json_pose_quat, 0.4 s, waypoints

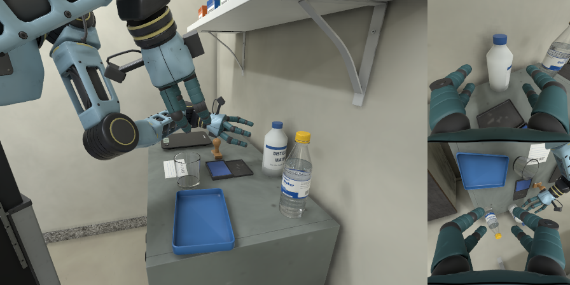R 410 237 289, 4 51 -86, -64 67 37, 45, tips 19 -31 131, 19 30 131, -19 30 131, -19 -30 131. L 378 581 134, 92 29 -26, 30 -95 0, 89, tips 19 53 131, 19 -52 131, -19 -52 131, -19 52 131. Camera 640 -81 387, -47 80 -38, 86 51 0
{"right": {"position": [0.410, 0.237, 0.289], "rotation": [0.107, -0.325, 0.908, 0.241], "gripper": 0.045, "thumb": [0.019, -0.031, 0.131], "index": [0.019, 0.030, 0.131], "middle": [-0.019, 0.030, 0.131], "ring": [-0.019, -0.030, 0.131]}, "left": {"position": [0.378, 0.581, 0.134], "rotation": [0.092, -0.784, -0.118, -0.603], "gripper": 0.089, "thumb": [0.019, 0.053, 0.131], "index": [0.019, -0.052, 0.131], "middle": [-0.019, -0.052, 0.131], "ring": [-0.019, 0.052, 0.131]}}

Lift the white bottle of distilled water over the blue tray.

{"right": {"position": [0.412, 0.242, 0.288], "rotation": [0.100, -0.292, 0.921, 0.239], "thumb": [0.019, -0.031, 0.132], "index": [0.019, 0.031, 0.132], "middle": [-0.019, 0.031, 0.132], "ring": [-0.019, -0.031, 0.132]}, "left": {"position": [0.447, 0.600, 0.084], "gripper": 0.090, "index": [0.019, -0.053, 0.132], "middle": [-0.019, -0.053, 0.132], "ring": [-0.019, 0.053, 0.132]}}
